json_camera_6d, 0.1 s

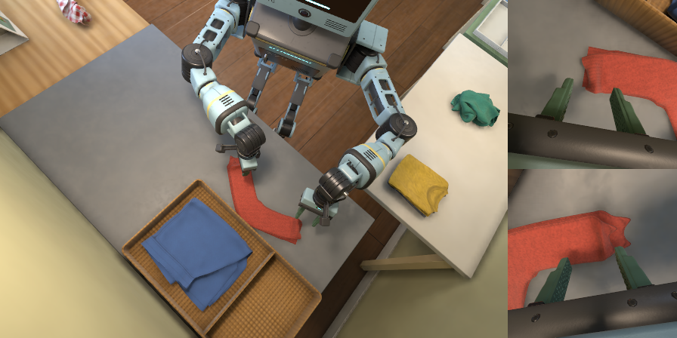R -39 -16 1041, -13 34 93, -24 -92 31, 60. L 177 168 979, -26 61 75, -91 -42 3, 51. Base. Camera 1041, 14 -34 -93
{"right": {"position": [-0.039, -0.016, 1.041], "rotation": [-0.961, 0.182, -0.206, -0.240, -0.921, 0.307], "gripper": 0.060}, "left": {"position": [0.177, 0.168, 0.979], "rotation": [-0.336, 0.668, -0.664, -0.906, -0.422, 0.034], "gripper": 0.051}, "base": [0.000, 0.000, 0.000]}

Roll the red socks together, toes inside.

{"right": {"position": [-0.039, -0.008, 1.044], "rotation": [-0.962, 0.181, -0.206, -0.240, -0.921, 0.308], "gripper": 0.060}, "left": {"position": [0.182, 0.158, 0.980], "rotation": [-0.365, 0.641, -0.675, -0.886, -0.461, 0.041], "gripper": 0.051}, "base": [0.000, 0.000, 0.000]}
